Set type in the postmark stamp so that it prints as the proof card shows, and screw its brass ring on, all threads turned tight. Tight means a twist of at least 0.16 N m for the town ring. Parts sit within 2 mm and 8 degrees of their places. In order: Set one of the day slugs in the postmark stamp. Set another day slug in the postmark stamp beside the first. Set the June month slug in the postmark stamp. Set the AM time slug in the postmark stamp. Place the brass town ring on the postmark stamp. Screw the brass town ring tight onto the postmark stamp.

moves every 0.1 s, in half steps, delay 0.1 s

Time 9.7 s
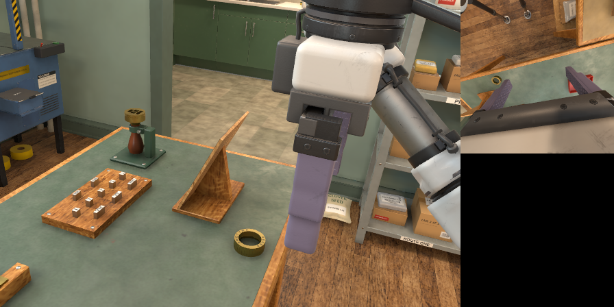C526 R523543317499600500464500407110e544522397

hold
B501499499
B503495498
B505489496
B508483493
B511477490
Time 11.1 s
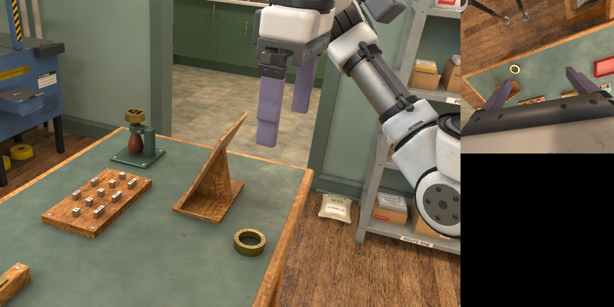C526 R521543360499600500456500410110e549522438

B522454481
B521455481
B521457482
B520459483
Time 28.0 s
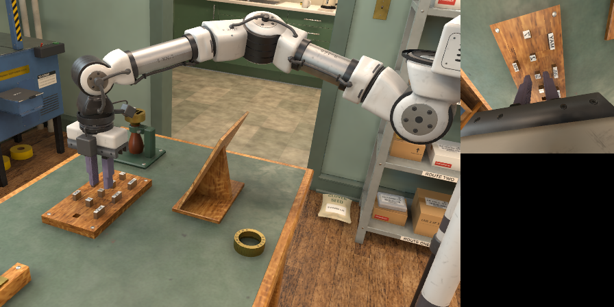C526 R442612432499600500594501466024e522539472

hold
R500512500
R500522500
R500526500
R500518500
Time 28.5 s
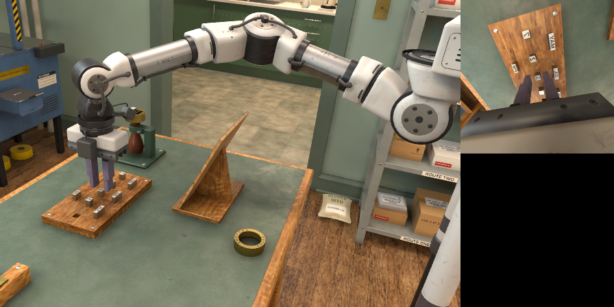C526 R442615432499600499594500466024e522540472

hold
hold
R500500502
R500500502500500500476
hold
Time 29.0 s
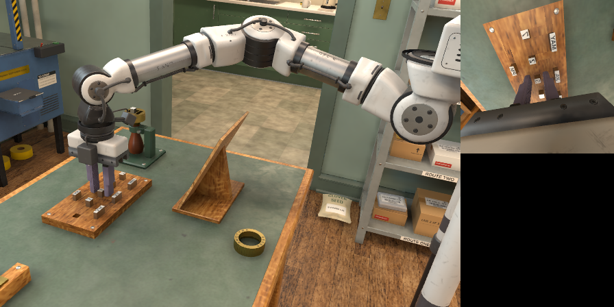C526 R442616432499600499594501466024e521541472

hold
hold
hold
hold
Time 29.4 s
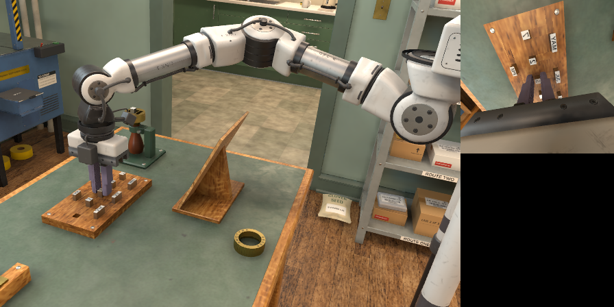C526 R442616432499600499594500466011e521541472

hold
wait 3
R500492500
R500484500
R500468500
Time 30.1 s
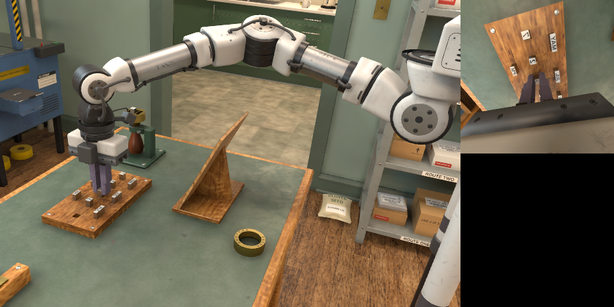C526 R442615432499600499594501466010e522540472

R500454500
R501434504
R501418513
R502402533
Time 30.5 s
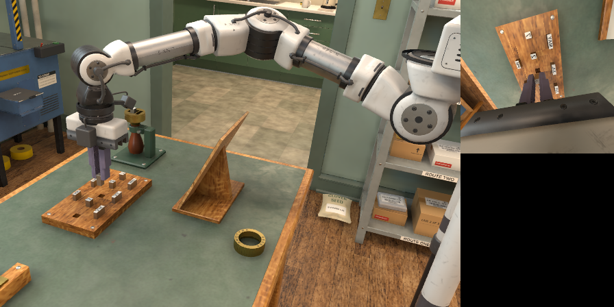C526 R442603433499600500594501466010e523534472

R506398555
R508406578e533472535
R511420593e533486543
R513440608e535488545
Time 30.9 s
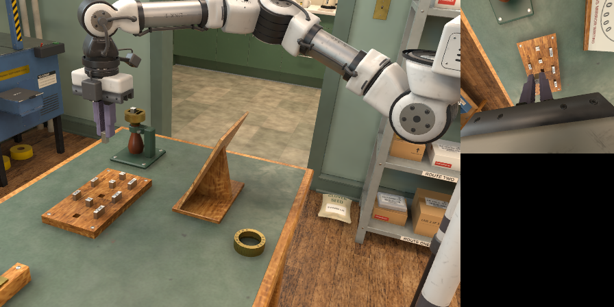C526 R444585444499600499594501466010e528528476

R514456616500500500500
R515474621
R514488623
R514504614
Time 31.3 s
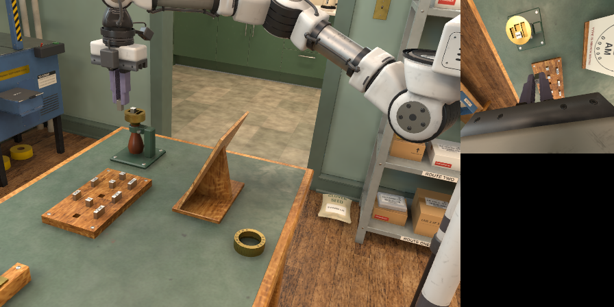C526 R447577471499600499594501466010e536527487

R514516598
R510528570
R506532545
R503522521
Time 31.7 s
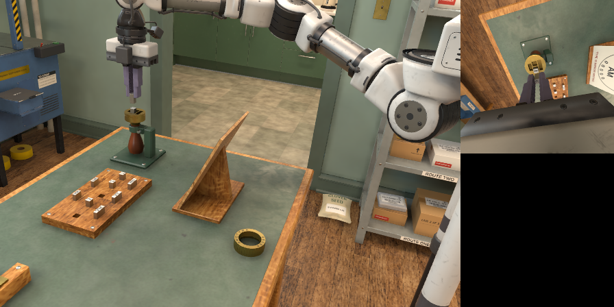C526 R449582487499600500594501466010e539530492

R501508506501500502500
hold
hold
R500500500
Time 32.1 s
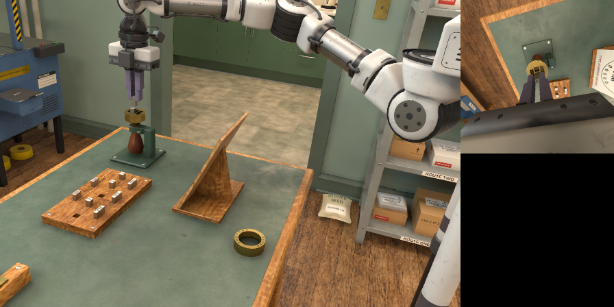C526 R449583488498600500594502466010e540530493

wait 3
R501502504
R502504509
R502506511
R502506509
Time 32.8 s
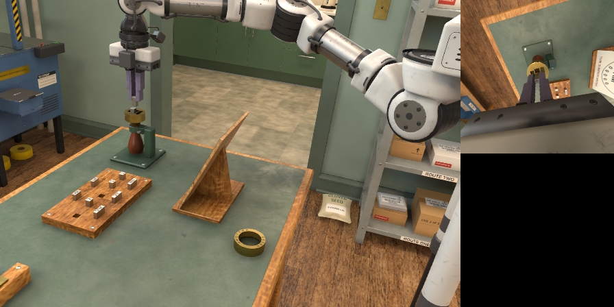C526 R449583489498600500594502466010e540530493

R501510504
R500512502
R500512500
R500512500
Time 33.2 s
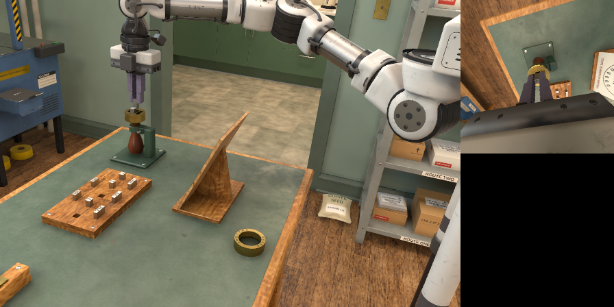C526 R449586490498600500594502466010e541531494

R500512500
R500512498
R500512498
R500514500
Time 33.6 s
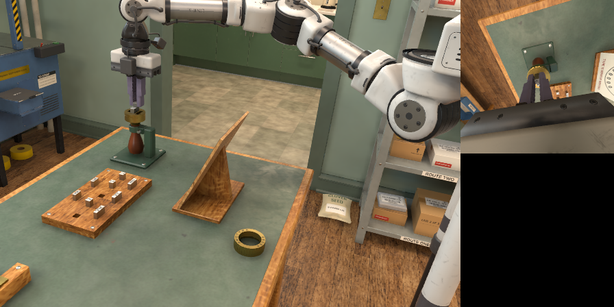C526 R450588489498600500594502466010e541532495

R498514500
R500512500
hold
hold
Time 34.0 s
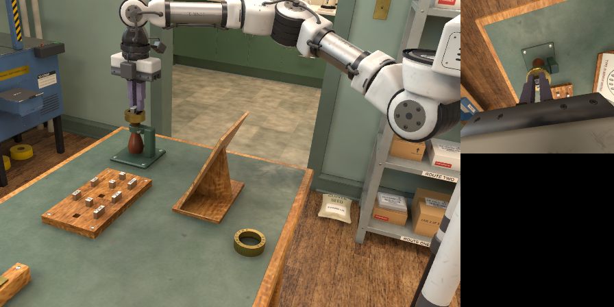C526 R449590490498600500594502466010e541533495

R498504500498500500510
R498504500498500500509
hold
hold
hold
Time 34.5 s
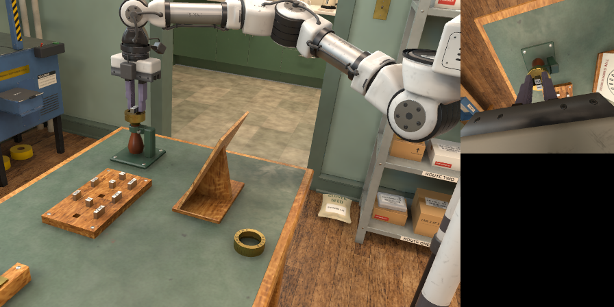C526 R449590489498600499594502466019e540533495

hold
hold
hold
R500492500
R502482500
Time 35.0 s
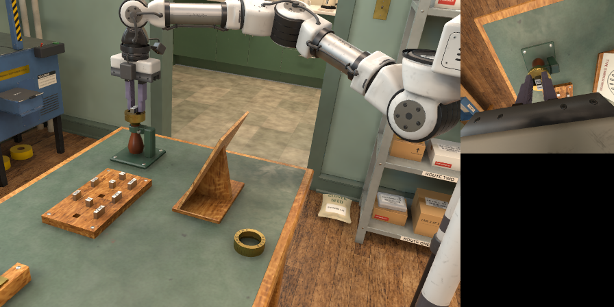C526 R449590489498600499594502466019e540533495

R502472500
R501466496500498500520
R498466465500480500500
R497472427500460500500
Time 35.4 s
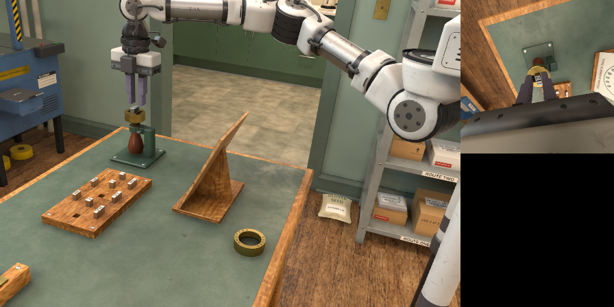C526 R449584489498600499595502468019e541530494

R495484392500442500500
R495498375500434500500
R495510365500430500500
R495518365500430500500
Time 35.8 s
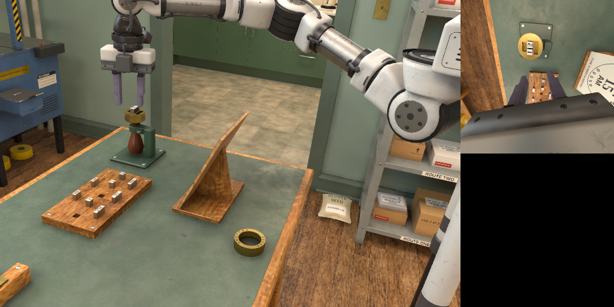C526 R449582467498600499600502508039e536529488

R495524365500430500500
R494530367500430500500
R496540370500430500500
R495548372500430500500
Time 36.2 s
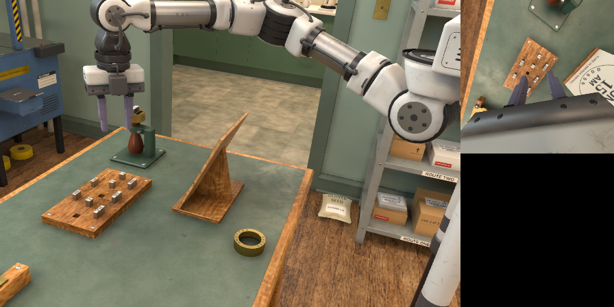C526 R448587440499600499584501554039e528533479

R495562382500430500500
R498574395498432500500
R499580426498442500500
R500576457500454500500
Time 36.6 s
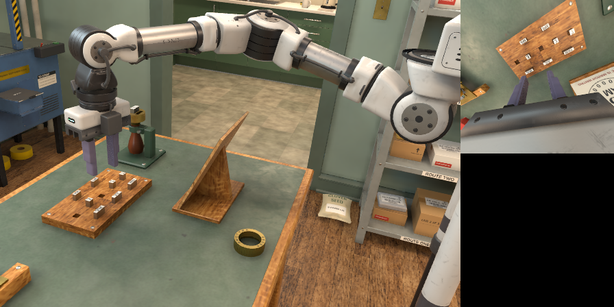C526 R447598419500600499553501585039e521539471

R500558482500474500500
R499540494
R500518500
R500506502500500502500
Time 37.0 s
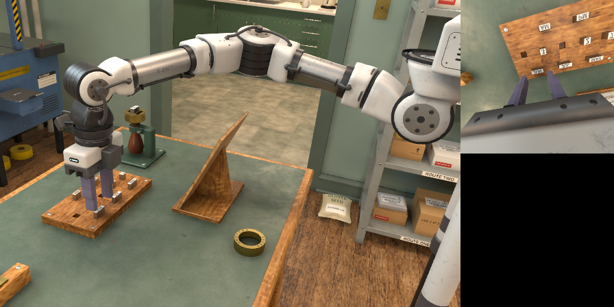C526 R447611413500600499534501594039e518546468

hold
hold
R500500500
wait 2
R500512500
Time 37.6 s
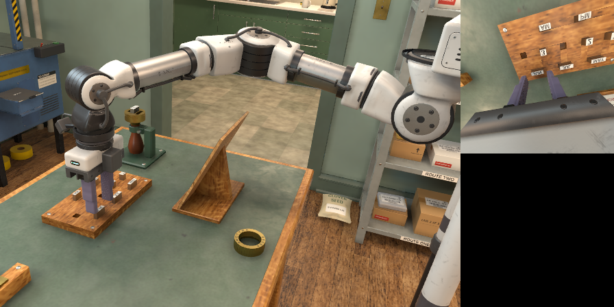C526 R447612413499600499534501594039e519546468

R500524500
R500528500
R500520500
hold
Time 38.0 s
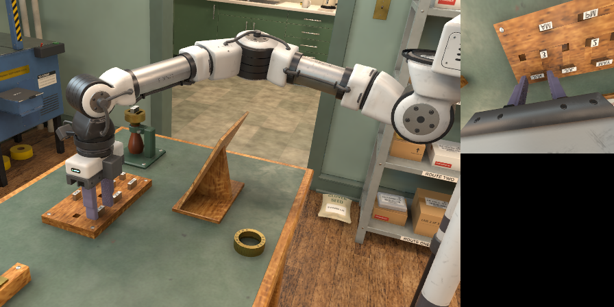C526 R447616413499600499534501594039e518548468

hold
hold
R500500500500500500461
hold
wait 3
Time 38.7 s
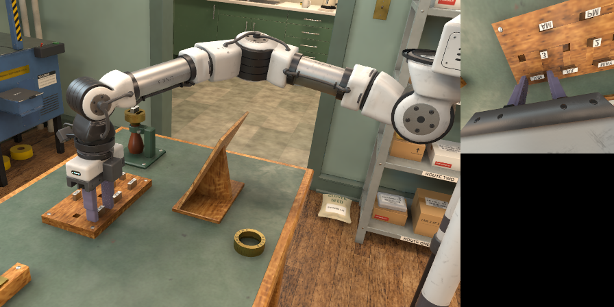C526 R447616413499600499534501594036e518548468

hold
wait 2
R500492500
R500484500
R500468500
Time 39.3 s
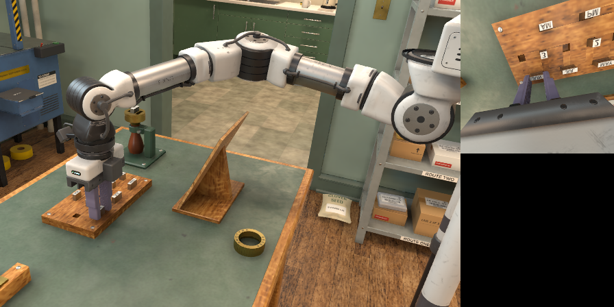C526 R447615413499600499534501594025e518548468

R500454502
R500434508
R500416516
R501404539
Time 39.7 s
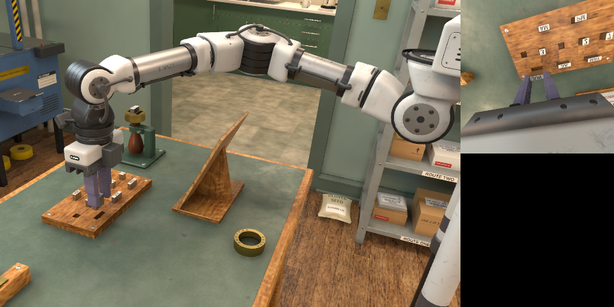C526 R447607413499600499534501594025e519544468

R503400564
R506412588
R509426603
R508444613
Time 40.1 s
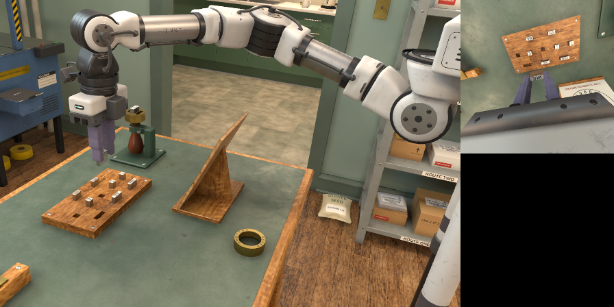C526 R448588425499600499534501594025e524535474

R508456621
R509470626
R511478628
R511490628
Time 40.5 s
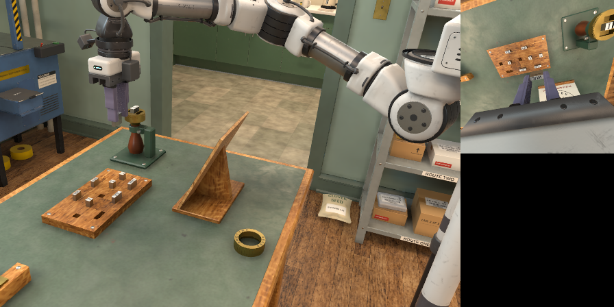C526 R450578452499600499534501594025e535530487

R509498626
R510510615
R509518599
R507526574501500502500
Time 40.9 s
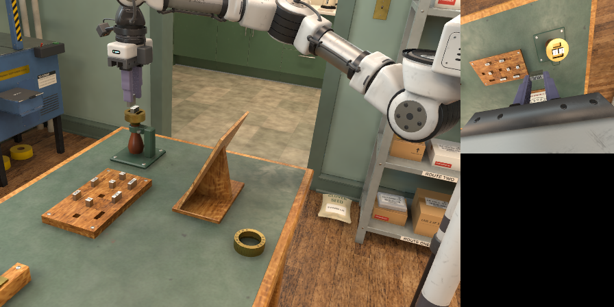C526 R452578477499600499534501594025e541532495

R503528548
R501520523
R500508508
hold
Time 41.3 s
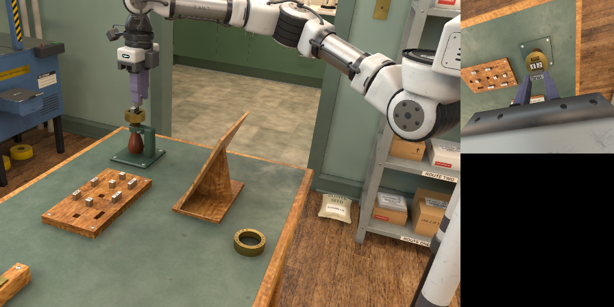C526 R452583486498600500534501594025e543534497

R500500500
hold
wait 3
R500502498
R500506498
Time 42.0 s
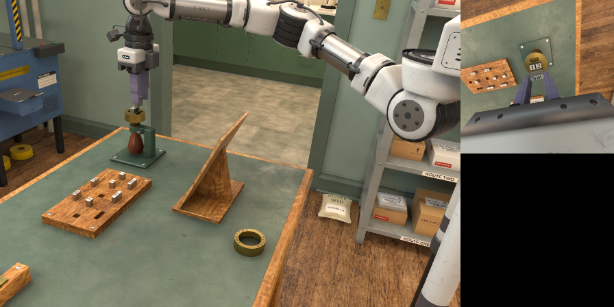C526 R452583486498600500534501594025e543534497

R502510499
R502512499
R500512500
R500512500
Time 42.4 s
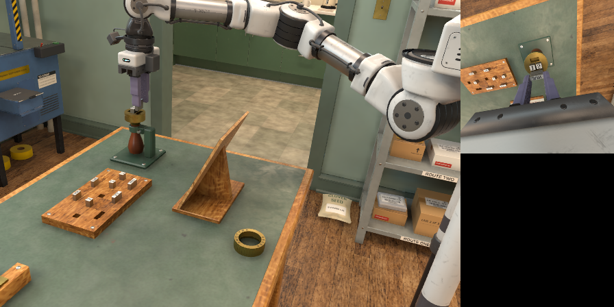C526 R453585485498600500534501594025e543535498

R500512500
R500512500
R500512500
R500512500
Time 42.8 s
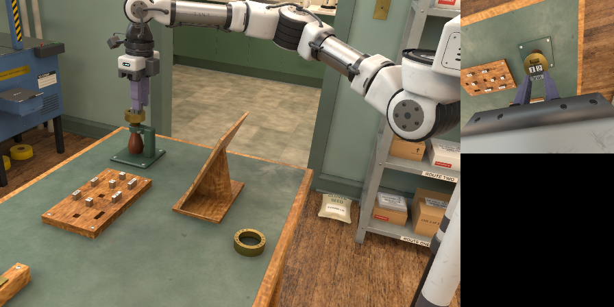C526 R453587486498600500534501594025e543536498

R500514498
R499512498
R499508498
R499504498
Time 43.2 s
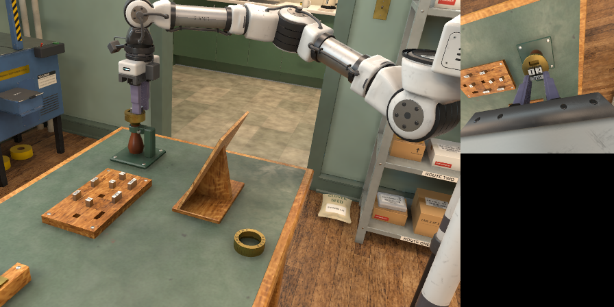C526 R453590486498600500534500594025e543537499

hold
hold
R500500500
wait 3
R500500500500500500510
R500500500500500500509
hold
hold
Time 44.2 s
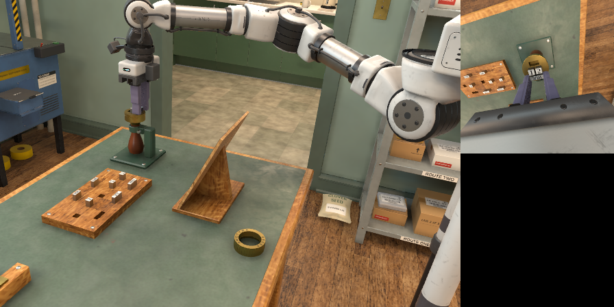C526 R453590486498600500534501594028e543538499

hold
hold
R499494498
R499484498
R500472498
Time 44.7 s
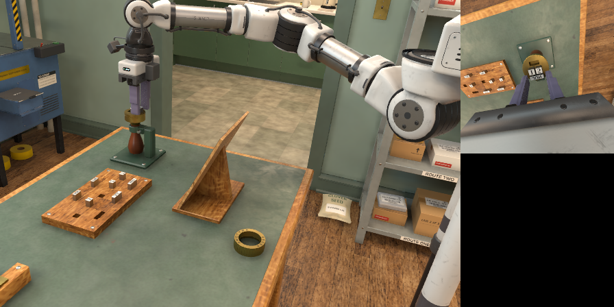C526 R452589485498600500534501594034e543537499

R499466496500500500497
R490466473
R478472445
R466486416500500498500
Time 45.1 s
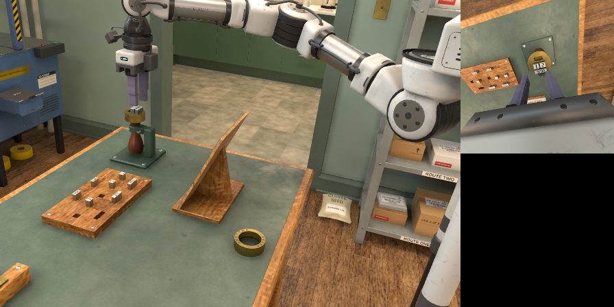C526 R451583482498600500534501594031e542535497

R458500402
R455514393
R457520393
R457526395
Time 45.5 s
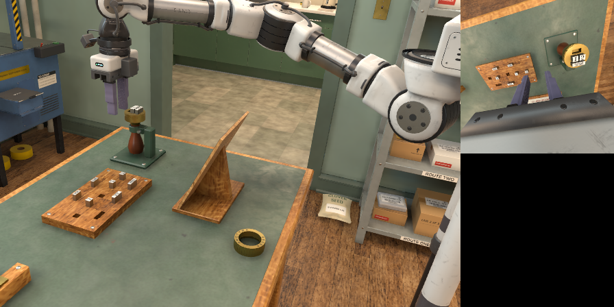C526 R443583462499600500534501594031e532535486

R457534395
R460544398500500500500
R463554403
R467564414
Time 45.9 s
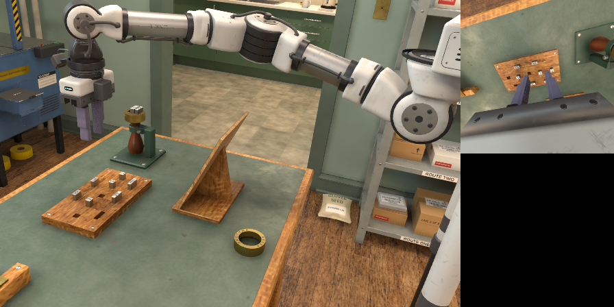C526 R434592439499600499534501594031e520541468

R470574427500500500500
R479576450
R488570471
R496554491
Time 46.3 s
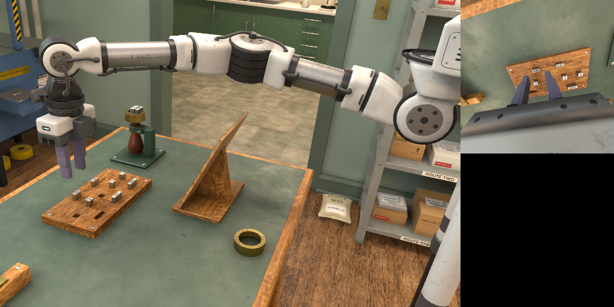C526 R429607427500600499534501594031e515549458

R500538498
R500518500
hold
hold
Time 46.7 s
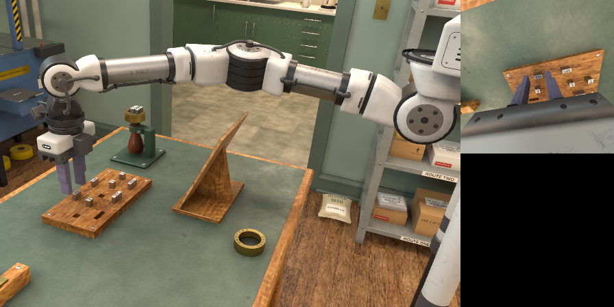C526 R429612427499600499534501594031e514551458

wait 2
R500512500
R500524500
R500526500
R500518500
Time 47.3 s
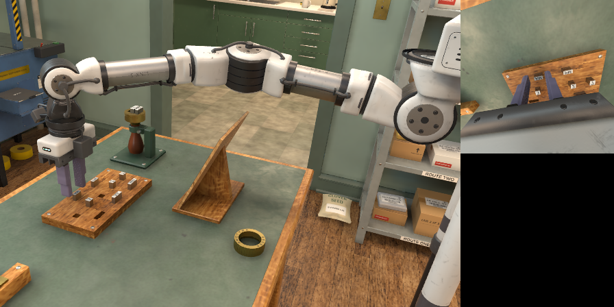C526 R429614427499600499534501594031e514553459

hold
R500504500
hold
R500500500500500500469
hold
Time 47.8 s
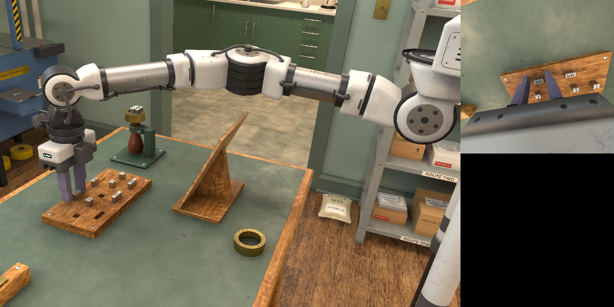C526 R429616427499600499534501594031e514554458

hold
hold
hold
hold
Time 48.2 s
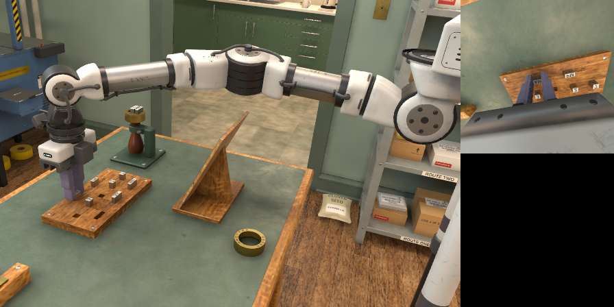C526 R429616427499600499534501594017e514554459

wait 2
R500494500
R500484500
R500468500
R500452500
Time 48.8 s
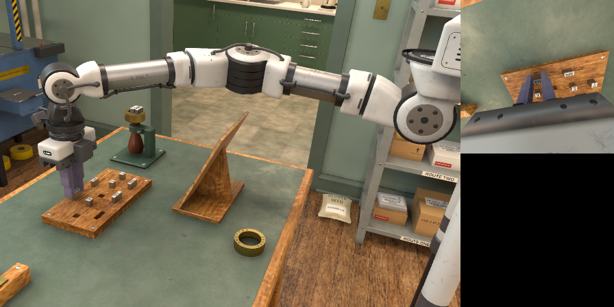C526 R429614427499600499534501594017e514553459

R501432506
R502412517
R509398541
R515394565
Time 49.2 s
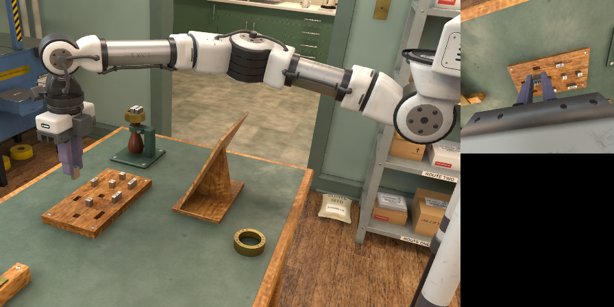C526 R430599429499600499534501594017e515547459

R522406589
R527422605500500500500
R530442618
R532458625
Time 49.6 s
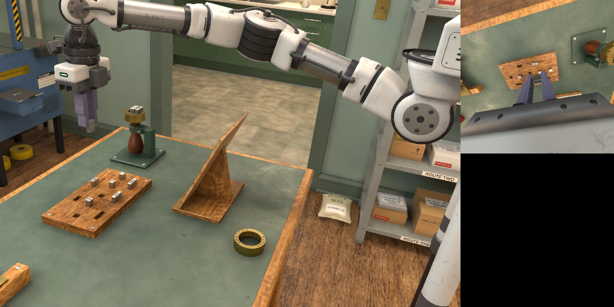C526 R434581448499600500534501594017e521537468

R533476629
R533488629
R529502620
R527514605
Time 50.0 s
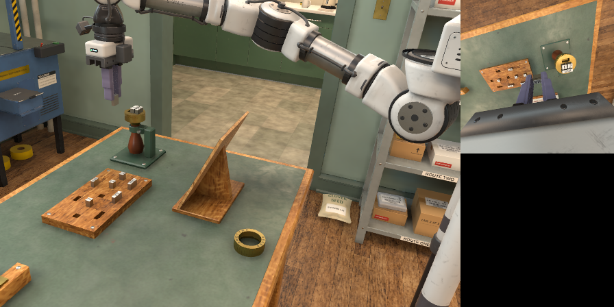C526 R441577474499600500534501594017e529534482

R519528576
R513532548
R507522522
R503508507500500502500
